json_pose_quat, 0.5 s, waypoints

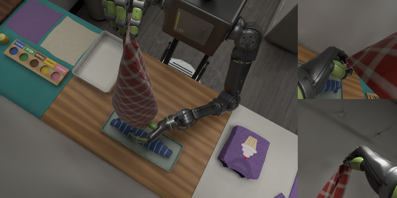R 498 -21 1553, 85 21 -49, 50 0 86, 0, tips 14 49 124, 22 54 127, 4 51 127, -12 47 122, -28 49 110. L 579 2 1012, 24 -97 -7, -97 -24 0, 27, tips 15 -26 124, 21 -67 125, 4 -68 125, -13 -68 122, -28 -70 109. Base. Camera 658 96 1820, -26 -12 -96, -51 86 3
{"right": {"position": [0.498, -0.021, 1.553], "rotation": [0.284, 0.572, 0.646, 0.418], "gripper": 0.000, "thumb": [0.014, 0.049, 0.124], "index": [0.022, 0.054, 0.127], "middle": [0.004, 0.051, 0.127], "ring": [-0.012, 0.047, 0.122], "little": [-0.028, 0.049, 0.110]}, "left": {"position": [0.579, 0.002, 1.012], "rotation": [0.419, 0.577, -0.451, 0.536], "gripper": 0.027, "thumb": [0.015, -0.026, 0.124], "index": [0.021, -0.067, 0.125], "middle": [0.004, -0.068, 0.125], "ring": [-0.013, -0.068, 0.122], "little": [-0.028, -0.070, 0.109]}, "base": [0.000, 0.000, 0.000]}

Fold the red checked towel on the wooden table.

{"right": {"position": [0.497, -0.021, 1.554], "rotation": [0.285, 0.572, 0.646, 0.418], "thumb": [0.022, 0.090, 0.097], "index": [0.019, 0.027, 0.113], "middle": [0.005, 0.035, 0.118], "ring": [-0.012, 0.048, 0.122]}, "left": {"position": [0.577, 0.000, 1.012], "gripper": 0.020, "thumb": [0.015, -0.030, 0.124], "index": [0.021, -0.063, 0.125], "middle": [0.004, -0.064, 0.125], "ring": [-0.013, -0.063, 0.122], "little": [-0.028, -0.066, 0.109]}}
